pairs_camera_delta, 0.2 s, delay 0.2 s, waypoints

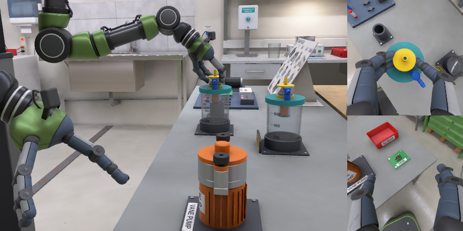R -134 106 499, 55 77 -33, -69 19 -70, 126, tips 0 -75 146, 12 74 147, -12 74 147. L 133 -122 1167, 46 68 57, 65 18 -74, 37, tips 0 27 144, 12 -28 146, -12 -28 146. Base. Camera 351, -2 -97 -25

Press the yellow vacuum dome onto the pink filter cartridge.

R: position x=+0 y=+0 z=+0 rotation rx=+0.2 ry=+0.0 rz=-0.1 | L: position x=-2 y=+16 z=+4 rotation rx=+0.3 ry=+0.0 rz=+0.1 grip=-14 thumb thumb_x=+0 thumb_y=-29 thumb_z=-12 index index_x=+0 index_y=+26 index_z=-9 middle middle_x=+0 middle_y=+26 middle_z=-9 | base forward=+0 left=+0 turn_left=+0.0
